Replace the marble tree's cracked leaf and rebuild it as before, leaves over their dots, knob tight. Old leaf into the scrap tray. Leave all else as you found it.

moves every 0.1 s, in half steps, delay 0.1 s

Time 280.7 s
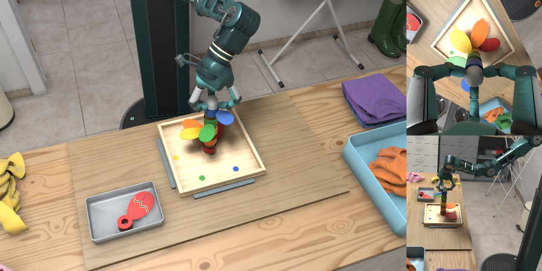C552 R507678420500600501574499567034t500475636i522513635m479512636e494631489

R498500500500380500500
R498500500500380500500
R498500500498408500500
R498500498498456498500
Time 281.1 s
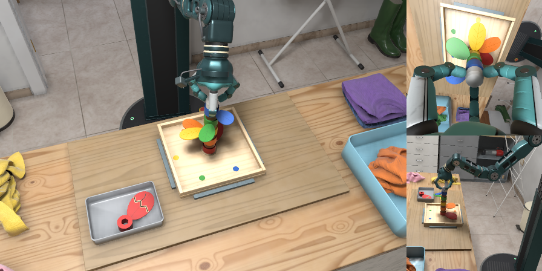C552 R507678420499600501496499600034t500475636i522513635m478512636e486641496

hold
Ri499499500
hold
hold
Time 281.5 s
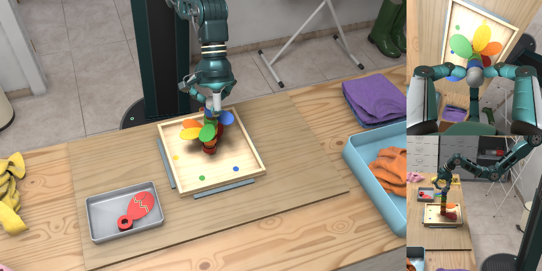C552 R507678420500600500485500599034t500475636i522513635m478513636e484642496

hold
R500502502
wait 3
Rt500505500i497498501m504498500
R500500500500502500500
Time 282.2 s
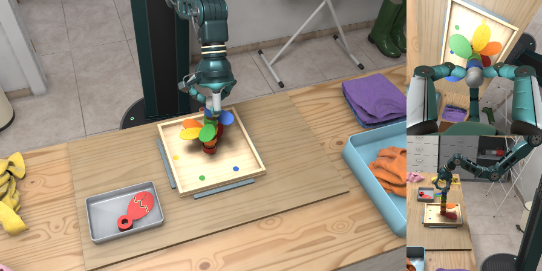C552 R507678420500600500486500599033t500475636i522512635m478513636e484642497

R500500500500516500500t500499500i501501500m504498500
R500500500500534502500t500500499i498499499m502499499
R500500502500570502500t500504497i494497496m505497496
R500500500500602500500i493496496m506497495
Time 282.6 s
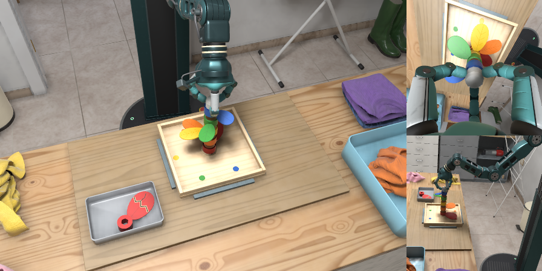C552 R507678420500600500498500600031t500476636i521512636m480511637e485642497

R500500498500616500500t500504498i495497498m505497497
R500498498500620500500t500504498i495497498m505497497
R500498498500620502500t500505498i494496497m506496497
R500498498500616502500i493496496m507496495
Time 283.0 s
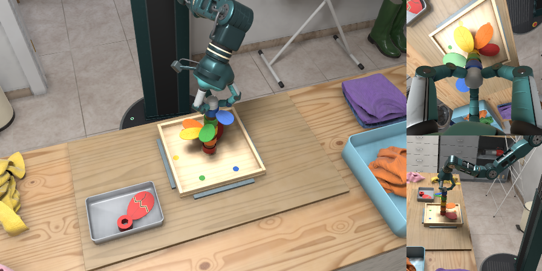C552 R507679420501600501572499570028t500477636i520511635m481511636e493634491

R500498498498596502500t500506497m508495495
R500498498498576500500i492495496
R500498498500568500500
R500498498500554500500i493495496
